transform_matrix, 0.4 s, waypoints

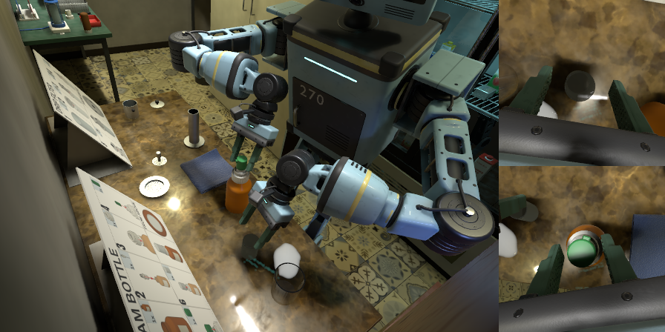R 413 -28 1004, 42 7 -90, 15 -99 0, 45. L 505 118 926, 40 -10 -91, -26 -96 -1, 68. Base. Camera 840 368 1524, -56 -48 -67, -72 69 11
right matrix: 0.895 0.147 0.422 0.413 0.131 -0.989 0.066 -0.028 0.427 -0.004 -0.904 1.004; gripper: 0.045
left matrix: 0.879 -0.263 0.399 0.505 -0.243 -0.965 -0.103 0.118 0.412 -0.006 -0.911 0.926; gripper: 0.068
base: 0.000 0.000 0.000

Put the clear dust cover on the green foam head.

right matrix: 0.894 0.147 0.422 0.413 0.131 -0.989 0.066 -0.028 0.428 -0.004 -0.904 1.014
left matrix: 0.878 -0.278 0.390 0.502 -0.256 -0.960 -0.108 0.116 0.405 -0.005 -0.914 0.917
